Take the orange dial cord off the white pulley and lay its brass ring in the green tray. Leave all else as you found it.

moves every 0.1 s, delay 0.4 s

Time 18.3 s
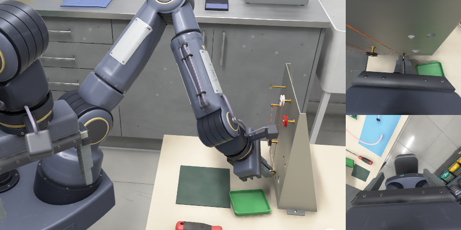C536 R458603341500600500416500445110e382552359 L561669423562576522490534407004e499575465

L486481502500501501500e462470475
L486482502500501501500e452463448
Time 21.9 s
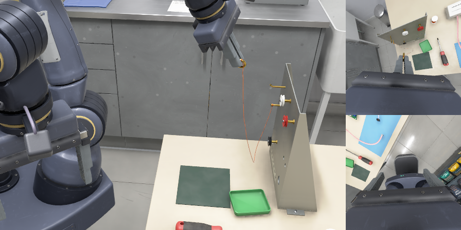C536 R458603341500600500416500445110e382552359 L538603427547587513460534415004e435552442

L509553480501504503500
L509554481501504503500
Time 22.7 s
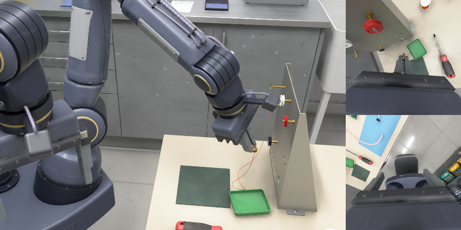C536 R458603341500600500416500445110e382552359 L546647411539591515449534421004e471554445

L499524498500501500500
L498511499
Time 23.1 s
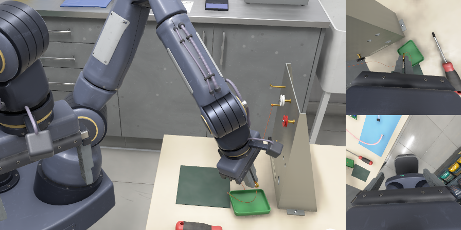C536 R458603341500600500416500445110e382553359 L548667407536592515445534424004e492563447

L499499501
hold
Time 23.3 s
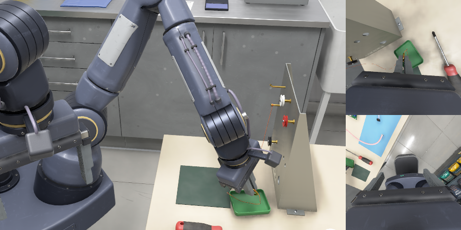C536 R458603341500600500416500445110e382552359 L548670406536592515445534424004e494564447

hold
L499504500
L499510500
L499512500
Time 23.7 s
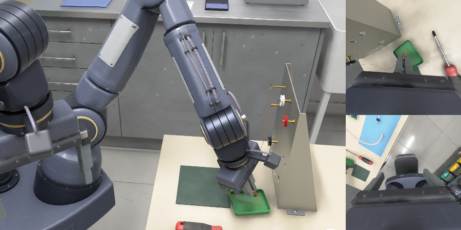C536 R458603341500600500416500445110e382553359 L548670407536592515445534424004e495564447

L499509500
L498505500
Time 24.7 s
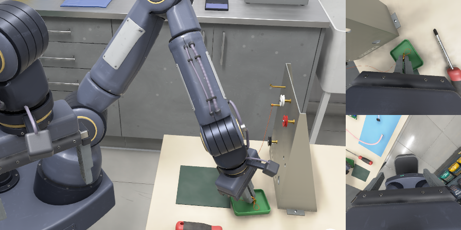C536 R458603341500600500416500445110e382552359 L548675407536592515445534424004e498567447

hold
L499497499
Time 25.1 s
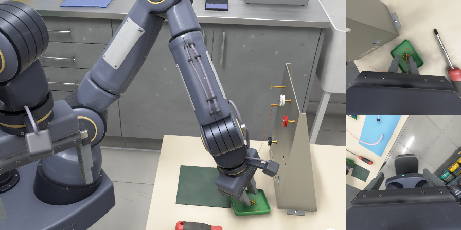C536 R458603341500600500416500445110e382552359 L548675407536592515445534424024e498567447

L492479495
L489471494500500500520
L486463494
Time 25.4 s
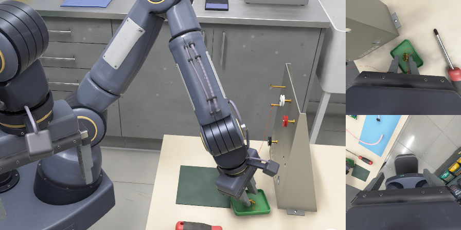C536 R458603341500600500416500445110e382553359 L548675406536592515445534424024e498566447

L484458493500500500520
L484460495
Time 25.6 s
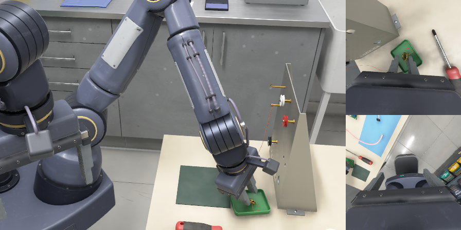C536 R458603341500600500416500445110e382552359 L547672405537592515445534424024e495564447

L486466497500500500505
L490474499
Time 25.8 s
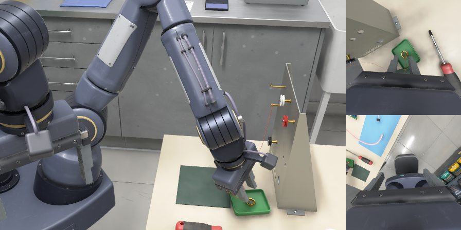C536 R458603341500600500416500445110e382552359 L545666404537592515445534424042e489561446

L493483500
L496492500
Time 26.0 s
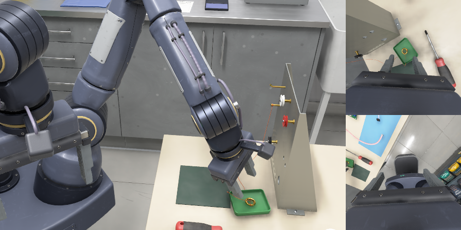C536 R458603341500600500416500445110e382553359 L542657403537592515445535424055e481557446

hold
hold
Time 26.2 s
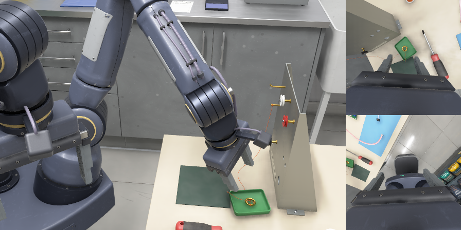C536 R458603341500600500416500445110e382553359 L539651402537592515445535424060e475555446

hold
hold
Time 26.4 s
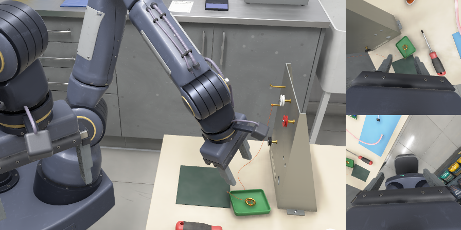C536 R458603341500600500416500445110e382553359 L538648402537592515445534424060e473554446

hold
hold
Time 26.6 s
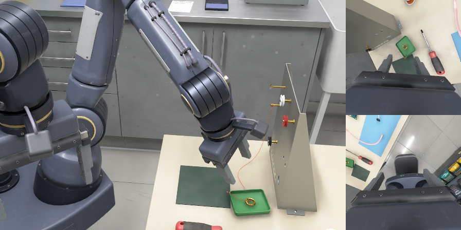C536 R458603341500600500416500445110e382553359 L538648402537592515445534424060e473554446

hold
hold
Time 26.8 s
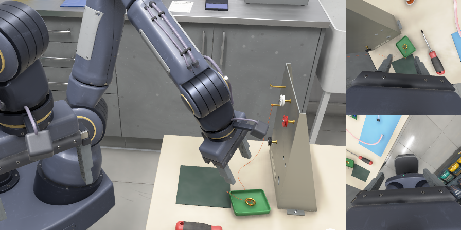C536 R458603341500600500416500445110e382553359 L538648402537592515445534424060e473554446

hold
hold
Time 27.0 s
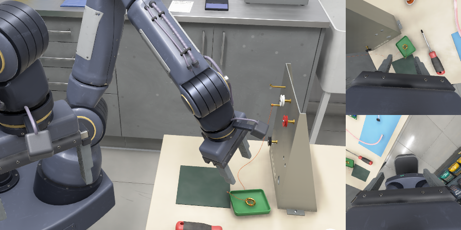C536 R458603341500600500416500445110e382553359 L538648402537592515445534424060e473554446

hold
hold
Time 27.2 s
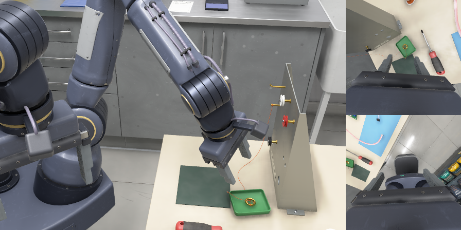C536 R458603341500600500416500445110e382553359 L538648402537592515445534424060e473554446

done
